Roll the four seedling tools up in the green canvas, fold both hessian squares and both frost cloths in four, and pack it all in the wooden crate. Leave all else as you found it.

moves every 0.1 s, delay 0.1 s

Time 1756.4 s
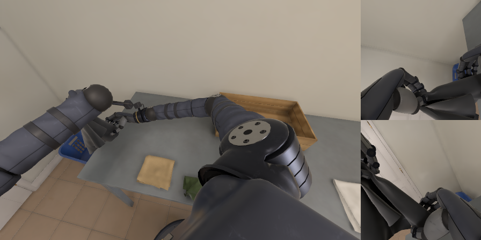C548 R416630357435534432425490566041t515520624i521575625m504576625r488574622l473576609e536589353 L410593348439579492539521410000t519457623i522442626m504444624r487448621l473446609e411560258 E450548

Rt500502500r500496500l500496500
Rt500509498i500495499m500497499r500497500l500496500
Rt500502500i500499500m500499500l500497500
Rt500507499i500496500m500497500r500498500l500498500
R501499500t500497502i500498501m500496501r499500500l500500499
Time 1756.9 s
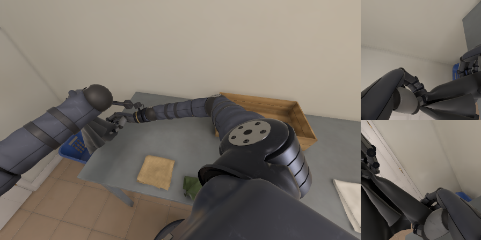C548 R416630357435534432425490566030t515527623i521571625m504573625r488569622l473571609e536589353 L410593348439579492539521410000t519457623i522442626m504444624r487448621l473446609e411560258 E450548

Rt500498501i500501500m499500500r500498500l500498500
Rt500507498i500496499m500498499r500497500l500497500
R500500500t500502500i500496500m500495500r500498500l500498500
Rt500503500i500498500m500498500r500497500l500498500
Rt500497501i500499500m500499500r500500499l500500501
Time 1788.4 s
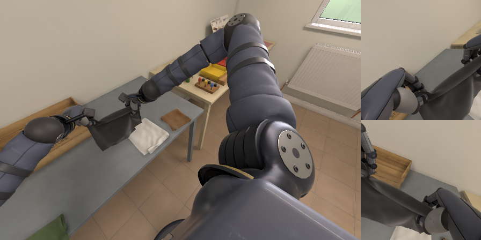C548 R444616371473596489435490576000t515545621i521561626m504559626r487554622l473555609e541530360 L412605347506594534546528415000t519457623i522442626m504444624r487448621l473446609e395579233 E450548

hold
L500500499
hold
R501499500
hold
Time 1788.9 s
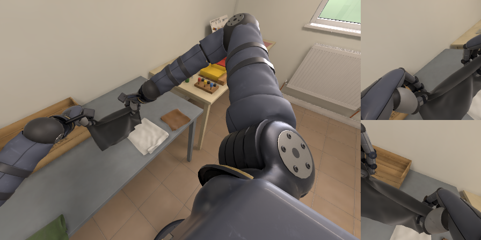C548 R444616371473596489435490576000t515545621i521561626m504559626r487554622l473555609e541530360 L412606347506594534546528416000t519457623i522442626m504444624r487448621l473446609e395579233 E450548

hold
hold
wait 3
E513501
E540502
E574503
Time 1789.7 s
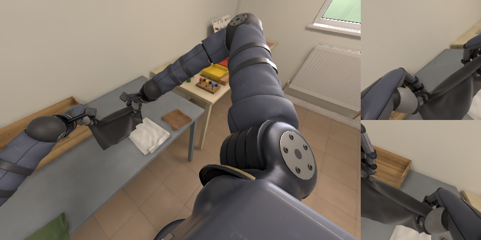C548 R452616374472596491440490579000t515545621i521561626m504559626r487554622l473555609e548530358 L418605352508594534541528413000t519457623i522442626m504444624r487448621l473446609e395579239 E453548

E604504
E623505
E628505
E616504
E590503
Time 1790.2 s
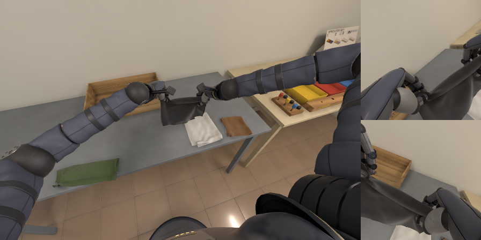C549 R534616379472596507491490599000t515545621i521561626m504559626r487554622l473555609e607529314 L494605379524594524488528405000t519457623i522442626m504444624r487448621l473446609e414579296 E485549

E555502
hold
hold
hold
hold
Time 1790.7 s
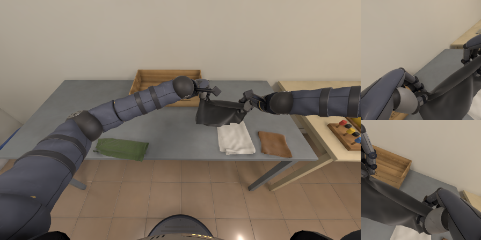C550 R569615367474596514516490598000t515545621i521561626m504559626r487554622l473555609e624529286 L530605376530594518465528411000t519457623i522442626m504444624r487448621l473446609e432579316 E500550

hold
hold
hold
hold
hold
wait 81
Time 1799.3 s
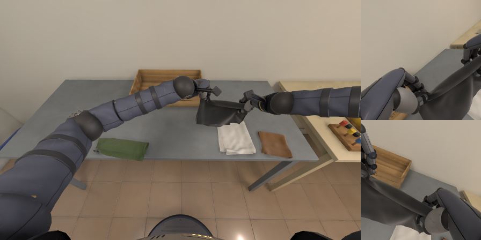C550 R569615367474596514517490598000t515545621i521561626m504559626r487554622l473555609e624529285 L530605376530594517465528411000t519457623i522442626m504444624r487448621l473446609e433579316 E500550

hold
hold
hold
hold
hold
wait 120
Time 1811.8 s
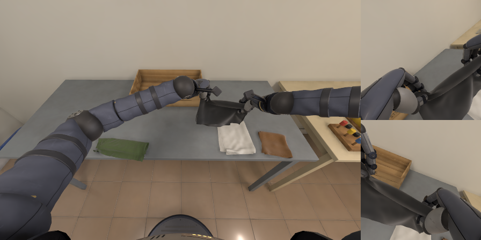C550 R569615367474596514517490598000t515545621i521561626m504559626r487554622l473555609e624529285 L530605376530594517465528411000t519457623i522442626m504444624r487448621l473446609e433579316 E500550

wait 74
R498501502501499500500 L498500501
R495502504501498500500e500507503 L495501502
R493502505502497499500m500492497e500510504 L493503504
R492503506502497499500e499509505 L492504505501500500500
R492503507502497499500e498510506 L491504505
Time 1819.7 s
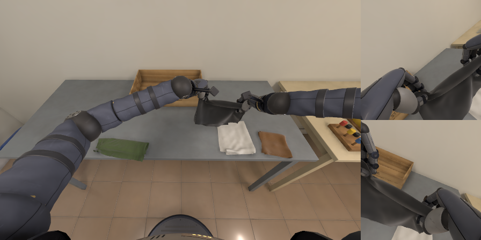C550 R566617369475596515513488598000t515545621i521561626m504559626r487554622l473555609e623533287 L528606378530594518465528411000t519457623i522442626m504444624r487448621l473446609e431579315 E500550

R492503507502497499500i499487495r500499500e498510506 L491503504501500500500
R492503507503497499500e497508506 L491503504
R492504507503496499500e497509506 L492504504
R492504507502496499500e498510505 L492504505501500500500
R492503507502497499500e498510505 L491503505
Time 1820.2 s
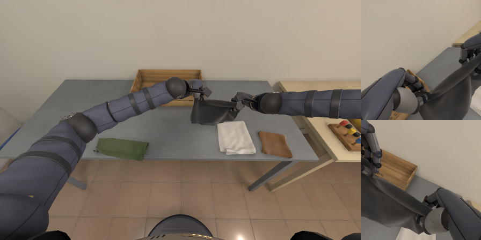C550 R562618373476595517506484598000t515545621i520561626m504559626r487554622l473555609e622536290 L524608380530594519465529411000t519457623i522442626m504444624r487448621l473446609e428580314 E500550

R492503506503497499500e498511505 L491504504
R492503506503497499500e497509505 L492503504501499500500
R492504506502497500500e497509505 L492503504
R492504506502497500500e498510504 L492504504
R493503506502497499500e498511504 L492503504
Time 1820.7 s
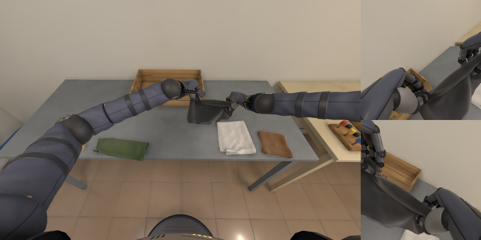C550 R557621377476595520499479598000t515545621i520561626m504559626r487554622l473555609e620543293 L518610383529593521466531411000t519457623i522442626m504444624r487448621l473446609e424581313 E500550

R493504506502498499500 L492504503501500500500
R492503506503498499500 L492504504
R492504505502497499500 L492504504
R493504506502497499500 L492504504
R493504505502497499500 L492504504501499501500
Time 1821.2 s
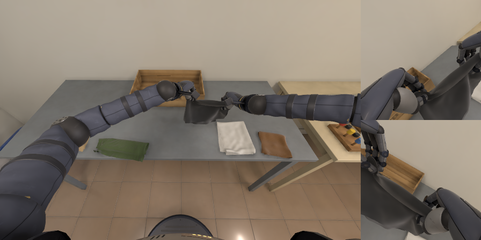C550 R554623380477595522494476597000t515545621i520561626m504559626r487554622l473555609e618547296 L515613385529593522465532412000t519457623i522442626m504444624r487448621l473446609e422582312 E500550

R493504505502498500500 L492504503
R493503505502498500500 L493503503501500500500
R493504504502498499500 L493503503
R492503504502498499500 L492504503
R493504505502498499500 L492504503501499500500
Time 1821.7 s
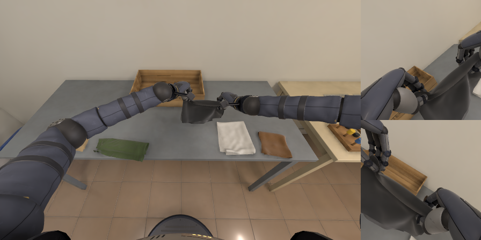C550 R549626383477594524489473596000t515545621i520561626m504559626r487554622l473555609e615550299 L510615387529593523466532412000t519457623i522442626m504444624r487448621l473446609e419583311 E500550

R493504505502498499500 L493504503
R493504504 L493504502
R494504503501498499500 L493504502
R494503503502498499500 L493504502501500500500
R493503503502499500500 L493504502
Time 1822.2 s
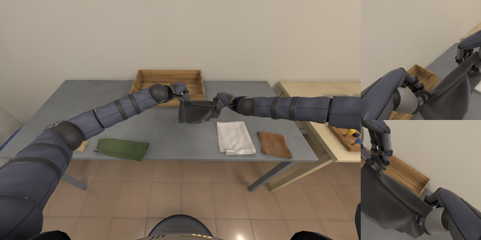C550 R546628386478594526485470594000t515545621i520561626m504559626r487554622l473555609e613553301 L506618389528593525467534412000t519457623i522442626m504444624r487448621l473446609e417584309 E500550

R493504503502499500500 L493504502
R493505503501498499500 L493504503501499500500
R493504503501499499500 L493504502
R493504503502499499500 L493504502
R493504503 L493504502
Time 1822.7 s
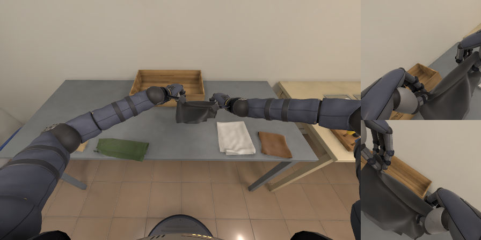C550 R542631387479593528483468593000t515545621i520561626m504559626r487554622l473555609e610557303 L502620390528592526467535412000t519457623i522442626m504444624r487448621l473446609e415585308 E500550

R493504503501499500500 L493505502501500501500
R493505503501498499500 L492505502
R492505503501498499500 L492504502
R492504503e493504505 L493504502501499500500
R493504503502499500500e493504505 L493504501
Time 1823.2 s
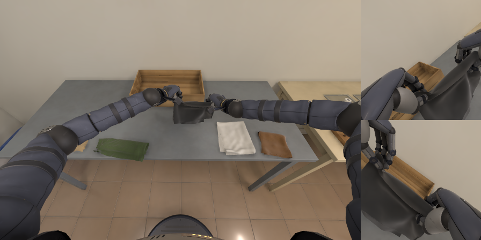C550 R538633389479593529480467592000t515545621i520561626m504559626r487554622l473555609e607559305 L498622391527592527467536412000t519457623i522442626m504444624r487448621l473446609e414585307 E500550

R493504503502499499500e494504504 L492504501
R493505502501499499500 L492504502
R492505502501499499500 L493505502
R492504502 L493504502501499500500
R493504503501499500500 L493505501
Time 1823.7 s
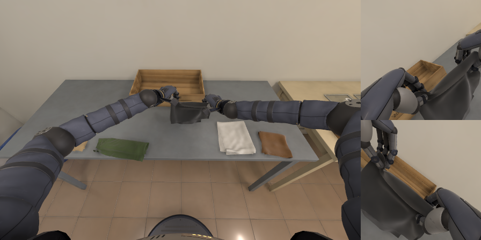C550 R533635391480593531478465591000t515545621i520561626m504559626r487554622l473555609e603561308 L494625393527592529468537412000t519457623i522442626m504444624r487448621l473446609e411586305 E500550

R494505503502498500500 L493505501
R493505502 L493505502501500500500e496498499
R493504502501499499500 L494504502
R494504502 L493504501501499500500
R494505501501500499500 L494505501
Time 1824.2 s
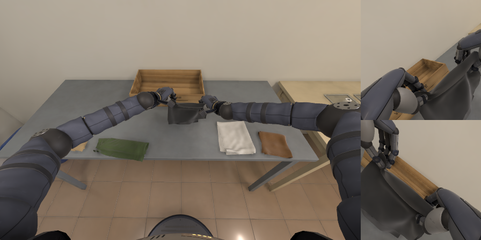C550 R530638392480592532475463590000t515545621i520561626m504559626r487554622l473555609e600565309 L490627393527592530469538413000t519457623i522442626m504444624r487448621l473446609e409586304 E500550

R494505501501499499500 L495504501
R495505502501499500500 L495504501
R495504502501499500500 L495505501501499500500
R495505501 L495505501
R496504501502500499500 L495505500
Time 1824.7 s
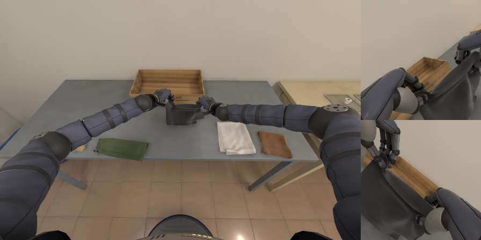C550 R527641393480592533473462589000t515545621i520561626m504559626r487554622l473555609e598567310 L488630394527591531470539413000t519457623i522442626m504444624r487448621l473446609e409588303 E500550

R496504501 L496505500501500500500
R496504500501500500500 L496505500
R497505500 L497504500
R498505500501500500500 L497504500501499500500
R498504500 L498505500
